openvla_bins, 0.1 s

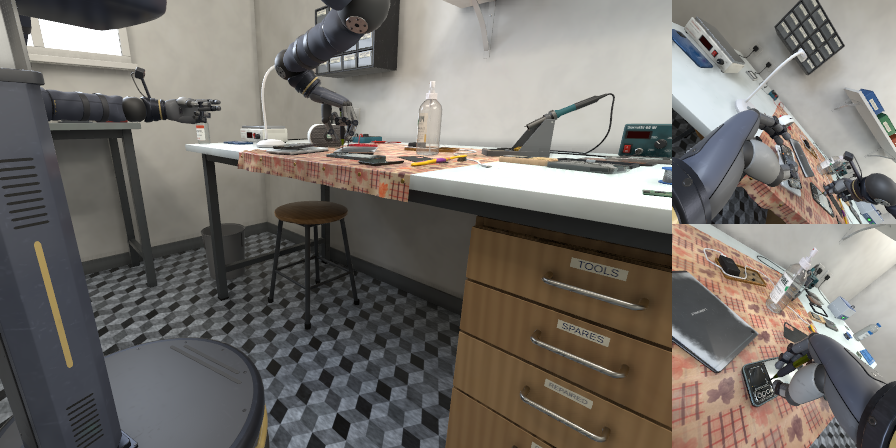R 14 -241 932, 15 94 30, 99 -14 -6, 15, tips 15 31 124, 24 61 125, 7 61 125, -10 40 66, -21 39 60. L -383 -367 1048, 97 7 -23, -24 28 -93, 35, tips 15 -22 124, 24 -72 125, 6 -72 125, -10 -40 66, -22 -39 59. Base. Camera 856, 0 -96 -29

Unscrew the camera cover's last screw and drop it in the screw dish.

128 128 128 128 128 128 20 128 129 128 128 127 128 128 127 128 128 128 128 128 128 128 128 128 128 128 128 128 92 128 128 128 128 128 128 128 128 128 128 128 128 128 128 128 128 128 128
